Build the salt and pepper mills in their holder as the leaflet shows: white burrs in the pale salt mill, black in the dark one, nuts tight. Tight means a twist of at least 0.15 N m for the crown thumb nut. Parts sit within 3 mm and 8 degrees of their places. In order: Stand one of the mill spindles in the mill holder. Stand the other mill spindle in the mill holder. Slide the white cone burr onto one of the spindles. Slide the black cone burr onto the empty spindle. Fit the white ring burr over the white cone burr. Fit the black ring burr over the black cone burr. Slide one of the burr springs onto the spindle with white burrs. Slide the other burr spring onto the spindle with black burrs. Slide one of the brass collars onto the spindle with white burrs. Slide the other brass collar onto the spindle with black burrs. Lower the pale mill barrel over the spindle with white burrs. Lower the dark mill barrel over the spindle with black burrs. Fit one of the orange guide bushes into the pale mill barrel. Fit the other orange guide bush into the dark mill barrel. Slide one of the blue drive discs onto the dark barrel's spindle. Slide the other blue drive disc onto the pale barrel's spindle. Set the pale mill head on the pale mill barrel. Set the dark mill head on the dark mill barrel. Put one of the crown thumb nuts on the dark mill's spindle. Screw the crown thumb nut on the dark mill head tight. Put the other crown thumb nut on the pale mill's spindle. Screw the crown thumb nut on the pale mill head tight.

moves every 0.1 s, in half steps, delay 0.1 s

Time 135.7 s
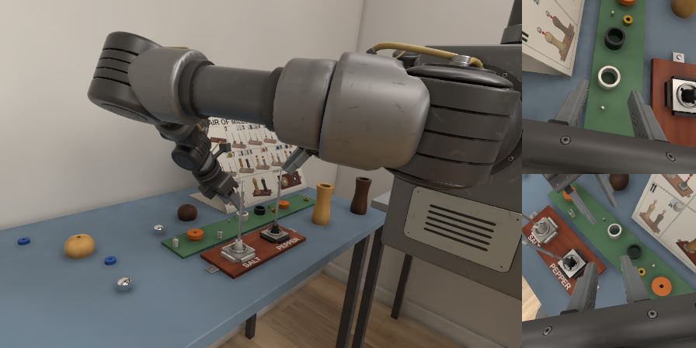C516 R521561461438577482472500596029e611482507 L490586454546577544569500428050e458507365

L526538525
L515534513
L503522502
L500510500
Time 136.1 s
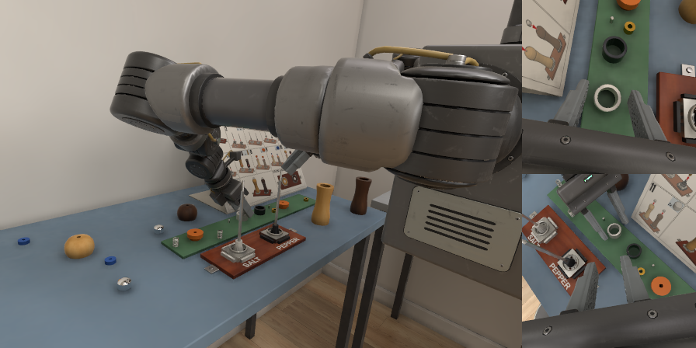C516 R521561462438577482472501596029e611482507 L495593458546577544569500428050e460512369

hold
hold
hold
L498500499500500500476
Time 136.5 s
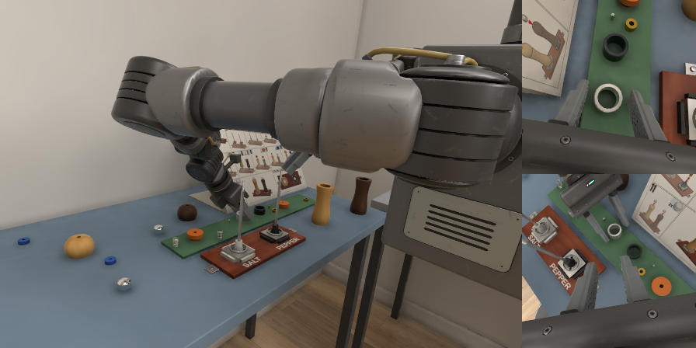C516 R521561461438577482472500596029e611482507 L495594458546577544569500428050e460512370

hold
hold
hold
hold
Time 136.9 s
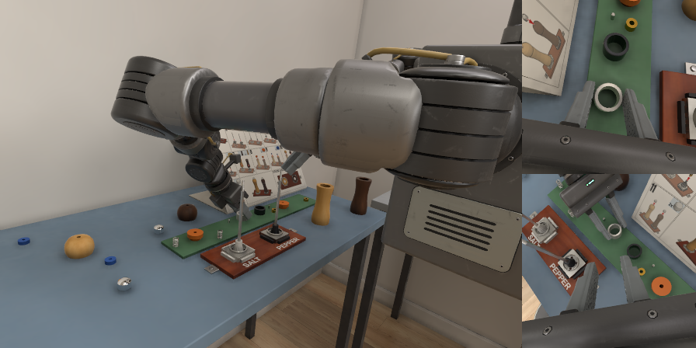C516 R521561461438577482472500596029e611482507 L495594458546577544569500428033e460512370

hold
hold
L500500500500500500490
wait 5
L501478498
L501454496
L492430480
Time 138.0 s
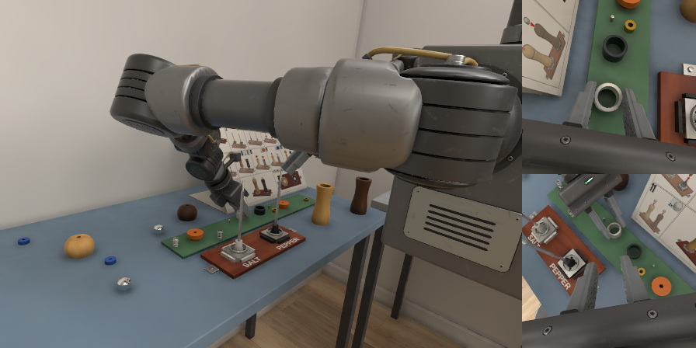C516 R521561462438577482472501596029e611482507 L494590458546577544569500428033e459509368

L486420461
L477418442
L471422429499500497500
L470432421e478448416
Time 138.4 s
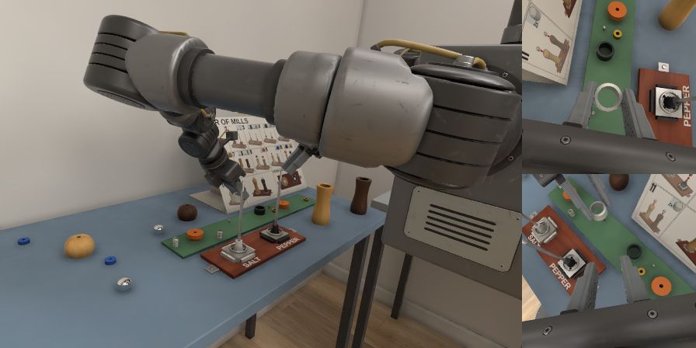C516 R521561461438577482472501596029e611482507 L490574447546577545569501428033e454498356

L468436420498500499500
L469442415
L468444412
L472446410500500500500
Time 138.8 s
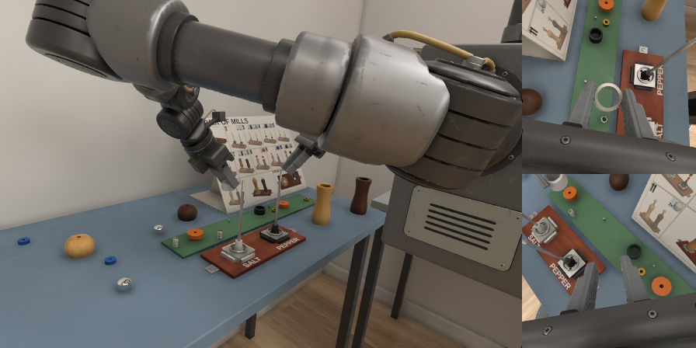C516 R521561462438577482472501596029e611482507 L484561430546577545570500428033e451489337

L479448408
L493452408
L508454411
L524464427
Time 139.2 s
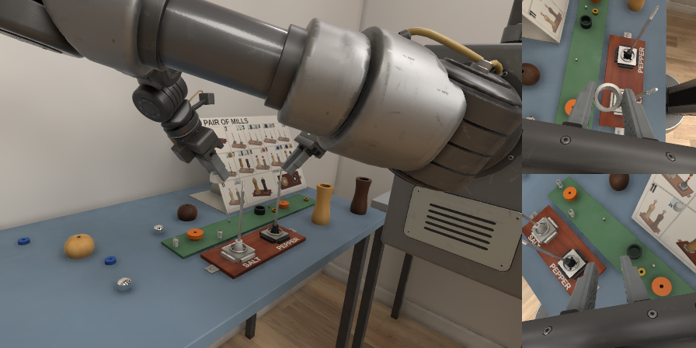C516 R521561461438577482472501596029e611482507 L482551412545577545570501429033e452485316

L534476443e510490446
L534486465e507492468
L525492481e506492485
L515496493e502498494
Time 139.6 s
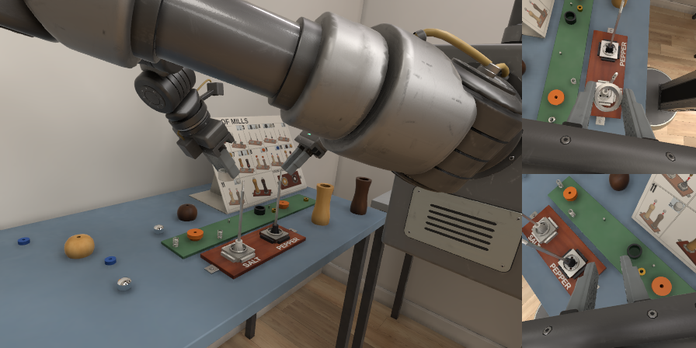C516 R521561461438577482472500596029e611482507 L488547403546577545570500428033e453484308

hold
hold
hold
L515500513
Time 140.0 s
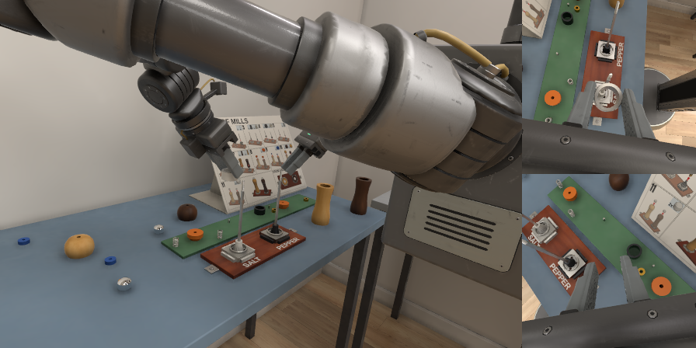C516 R521561461438577482472500596029e611482507 L488547403546577545570500428033e453484308

L531500526
L536504532
L529506528
L516514516
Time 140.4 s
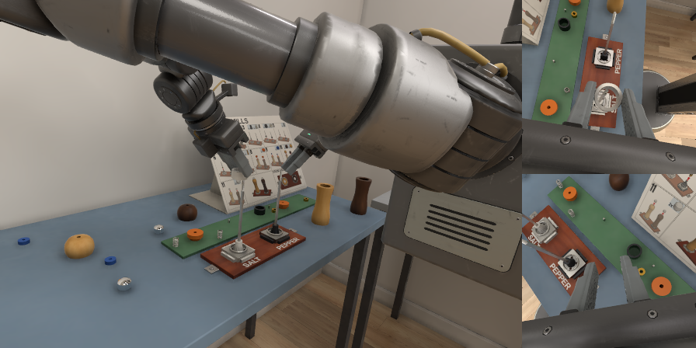C516 R521561462438577482472501596029e611482507 L495548408546577544570500428033e452483315

L507522505
L500536500
L500548500
L500566500e492530512
